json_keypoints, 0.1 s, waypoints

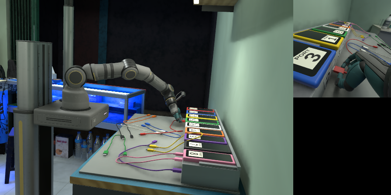R 583 221 878, 57 -3 -82, -12 -99 -5, 7, tips 13 25 90, 15 53 92, 6 38 53. Base. Camera 619 -1233 1250, -16 97 -17, 98 17 6
{"arm": {"points": [515.0, 225.2, 976.9, 585.1, 235.1, 879.1, 581.7, 207.8, 877.8], "thumb": [12.8, 25.3, 90.2], "index": [14.7, 53.1, 92.3], "middle": [5.5, 37.6, 52.7]}, "base": [0.0, 0.0, 0.000]}

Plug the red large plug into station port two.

{"arm": {"points": [511.5, 222.8, 978.9, 576.0, 236.9, 877.4, 574.3, 205.8, 876.8], "thumb": [12.2, 22.4, 90.7], "index": [14.0, 56.1, 92.3], "middle": [5.5, 37.6, 53.9]}, "base": [-0.4, -0.1, 0.000]}
